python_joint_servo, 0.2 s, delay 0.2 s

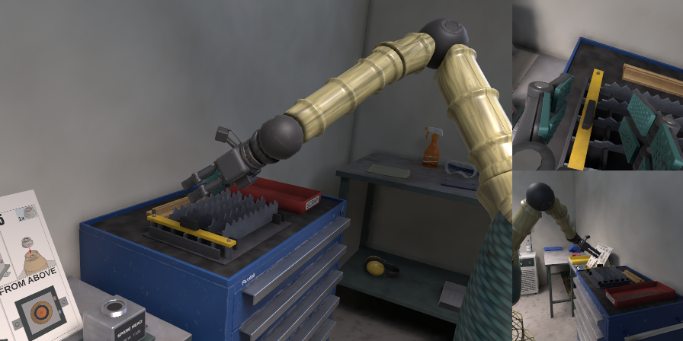R joints 151 36 38 128 64 55 102, 731 -175 1115, 79 -9 -61, -12 -99 0, 66. Torso joints 553. Base. Camera 263 624 1398, 38 -89 -25, -91 -41 7
arm.servo_j([2.634, 0.635, 0.672, 2.227, 1.119, 0.967, 1.777])
arm.gripper.move(0.066)
torso.move(0.553)
base.move(0.000, 0.000, 0.000)

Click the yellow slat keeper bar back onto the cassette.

arm.servo_j([2.661, 0.638, 0.679, 2.235, 1.159, 0.972, 1.754])
arm.gripper.move(0.070)
